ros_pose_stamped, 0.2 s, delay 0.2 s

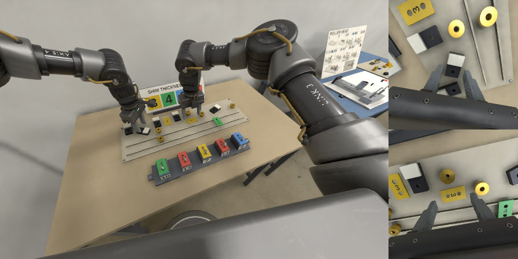R 601 -83 902, 0 0 -100, 25 -97 0, 68. L 567 166 902, 0 0 -100, -93 37 0, 42. Base. Head -10 50. Camera 126 -13 1364, 63 -11 -77, -17 -99 0
right_pose: {position: {x: 0.6015, y: -0.0828, z: 0.9019}, orientation: {x: -0.992, y: -0.124, z: 0.000, w: 0.000}}
right_gripper: {position: 0.0680}
left_pose: {position: {x: 0.5670, y: 0.1664, z: 0.9023}, orientation: {x: -0.561, y: 0.828, z: -0.001, w: 0.002}}
left_gripper: {position: 0.0420}
base: {forward: 0.0000, left: 0.0000, turn_left: 0.000}
head: {pan: -0.173, tilt: 0.881}

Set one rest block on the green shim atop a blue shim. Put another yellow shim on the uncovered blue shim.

right_pose: {position: {x: 0.5959, y: -0.0826, z: 0.8786}, orientation: {x: -0.992, y: -0.124, z: 0.000, w: 0.000}}
left_pose: {position: {x: 0.5651, y: 0.1655, z: 0.8813}, orientation: {x: -0.564, y: 0.825, z: -0.001, w: 0.002}}
base: {forward: 0.0000, left: 0.0000, turn_left: 0.001}
head: {pan: -0.175, tilt: 0.881}
